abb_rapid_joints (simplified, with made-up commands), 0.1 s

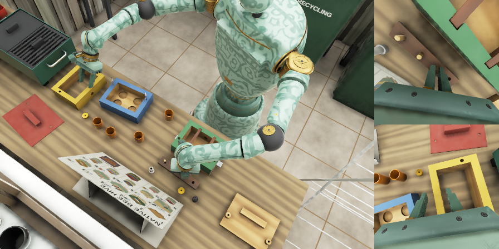R joints 85 39 -66 56 96 -74 13, 735 -344 105, 47 17 -87, 34 -94 0, 46. L joints 104 32 -113 70 -105 81 -116, 617 247 37, 0 1 -100, -77 64 0, 8. Torso joints 225. Base. Camera 886 500 1175, -33 -34 -88, -80 60 7
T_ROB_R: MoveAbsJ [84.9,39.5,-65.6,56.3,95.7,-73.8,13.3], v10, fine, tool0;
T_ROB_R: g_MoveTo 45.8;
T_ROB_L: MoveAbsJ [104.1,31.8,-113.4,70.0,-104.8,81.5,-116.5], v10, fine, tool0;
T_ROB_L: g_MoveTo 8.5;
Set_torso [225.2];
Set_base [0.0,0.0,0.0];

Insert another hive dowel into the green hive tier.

T_ROB_R: MoveAbsJ [84.9,39.5,-65.6,56.4,95.7,-73.8,13.4], v10, fine, tool0;
T_ROB_L: MoveAbsJ [105.3,32.1,-113.4,70.8,-104.7,82.6,-116.7], v50, fine, tool0;
T_ROB_L: g_MoveTo 0.0;
Set_base [0.2,0.1,0.0];
